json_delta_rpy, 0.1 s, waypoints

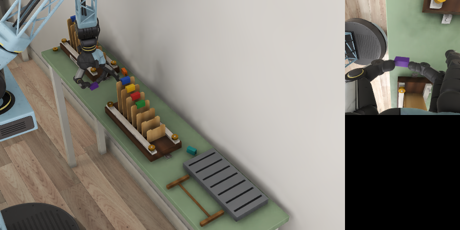R 507 199 78, 1 1 -100, 100 7 1, 29, tips 0 -29 158, 30 108 170, 0 23 160, -30 107 170. Base. Camera -60 -1420 1284, 40 66 -63, 86 -51 0

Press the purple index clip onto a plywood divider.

{"arm": {"position": {"x": 8.7, "y": -17.1, "z": 24.2}, "rotation": {"roll": -0.6, "pitch": 0.1, "yaw": 0.0}, "grip": 0.09, "thumb": {"thumb_x": 0.0, "thumb_y": 14.0, "thumb_z": -7.1}, "index": {"index_x": 0.0, "index_y": -4.3, "index_z": 2.7}, "middle": {"middle_x": 0.0, "middle_y": -22.0, "middle_z": -11.0}, "ring": {"ring_x": 0.0, "ring_y": -2.5, "ring_z": 1.7}}}
